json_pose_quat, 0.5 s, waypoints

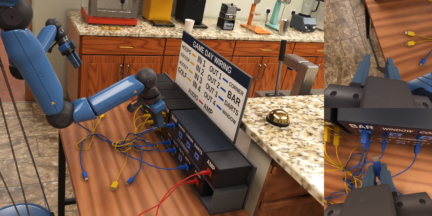R 598 -185 984, 39 11 -91, 28 -96 0, 14. L 383 439 992, 52 -29 -81, -46 -89 2, 34. Base. Camera 79 -1300 1662, 38 81 -44, 92 -36 14
{"right": {"position": [0.598, -0.185, 0.984], "rotation": [0.028, -0.968, -0.141, -0.205], "gripper": 0.014}, "left": {"position": [0.383, 0.439, 0.992], "rotation": [0.084, 0.925, -0.219, 0.300], "gripper": 0.034}, "base": [0.000, 0.000, 0.000]}

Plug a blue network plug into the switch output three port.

{"right": {"position": [0.638, -0.244, 0.939], "rotation": [0.001, -0.978, -0.013, -0.208], "gripper": 0.000}, "left": {"position": [0.383, 0.440, 0.992]}}
